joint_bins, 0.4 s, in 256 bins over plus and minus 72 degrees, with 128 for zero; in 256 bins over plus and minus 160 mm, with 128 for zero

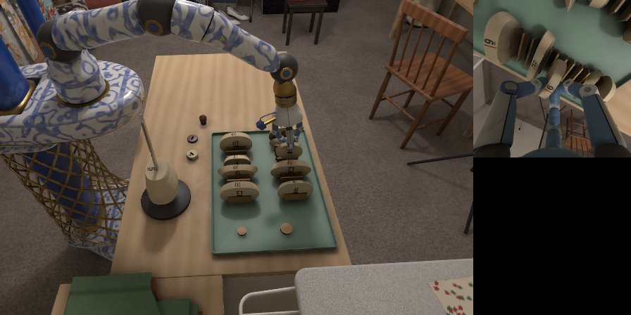R joints 23 65 17 58 -29 51 -86, 689 -194 105, 14 -16 -98, 8 99 -15, 8, tips 0 -17 144, 5 8 141, -5 8 141. Torso joints 590. Base. Camera 475 -846 803, 5 66 -75, 100 -8 0

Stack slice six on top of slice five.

131 123 128 118 143 155 150 33 128 128 128 128 128 128 128 128 128 128 128 128 128
